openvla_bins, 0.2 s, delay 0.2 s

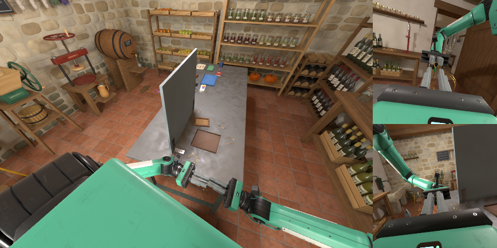R 105 248 559, -89 -40 23, 45 -64 62, 11. L 85 260 586, 89 24 -40, -45 63 -63, 19. Base. Camera 1618, 0 -70 -71

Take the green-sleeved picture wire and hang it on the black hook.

128 128 128 128 128 128 15 129 128 128 128 128 128 44 128 128 128
